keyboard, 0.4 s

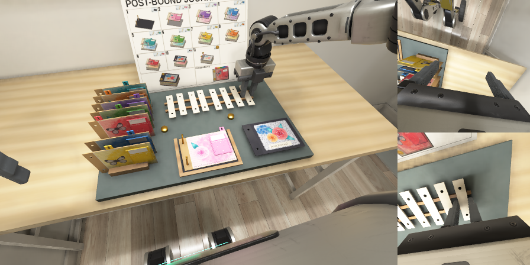R 172 432 485, 0 100 0, 98 0 21, 21. L -324 251 88, 0 100 0, -96 0 -26, 110. Base. Head -15 54. Camera 1251, 0 81 58, 100 0 0

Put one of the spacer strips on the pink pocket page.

R> a4 r10 s4 x21
